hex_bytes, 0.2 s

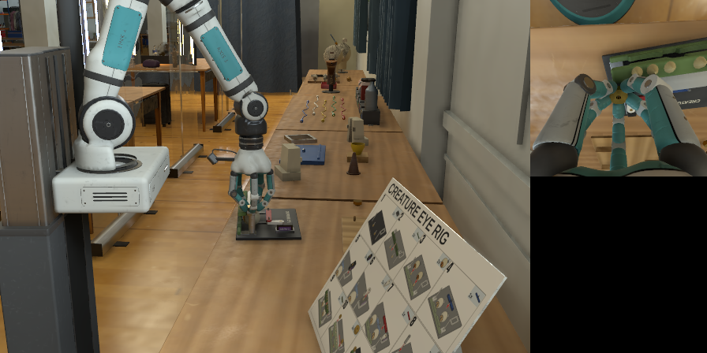R -35 464 1415, 0 100 0, 89 0 46, 19, tips 0 -17 146, 17 -6 146, 10 14 145, -10 14 146, -17 -5 146. Base. Camera 551, 0 26 96, 100 0 0

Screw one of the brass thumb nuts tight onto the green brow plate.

8008008007EC80CD06F8F800800800800800800800800800800800800800800800800800800
